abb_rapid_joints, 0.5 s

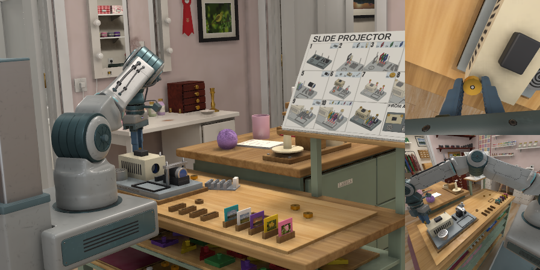R joints -16 65 48 58 -44 74 125, 599 402 122, -1 0 -100, -92 -38 0, 25. Torso joints 509. Base. Camera -792 -1128 505, 74 65 -17, 65 -75 -5
MoveAbsJ [-16.4,64.8,48.2,57.6,-44.4,73.7,124.8], vmax, fine, tool0;
g_MoveTo 24.8;
Set_torso [509.3];
Set_base [0.0,0.0,0.0];

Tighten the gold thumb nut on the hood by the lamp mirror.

MoveAbsJ [-15.8,65.5,50.4,57.4,-46.3,74.7,107.3], vmax, fine, tool0;
g_MoveTo 34.8;
Set_base [0.2,0.0,0.0];
